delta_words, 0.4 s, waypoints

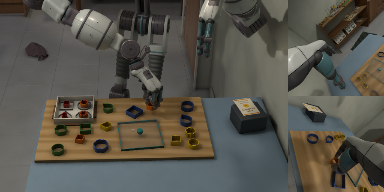R 44 1222 1655, 0 100 0, 66 0 -75, 13, tips 21 34 153, 23 81 155, 9 54 82. L 219 798 1440, 0 100 0, 27 0 96, 119, tips 21 13 152, 30 -130 154, 6 -130 154. Base. Camera 2077, 1 58 81, 100 -1 0

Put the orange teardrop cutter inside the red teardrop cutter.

R left 62 up 28 near 6 cw 17 close 13t500506499i501494499m500501499 L right 0 B500500500
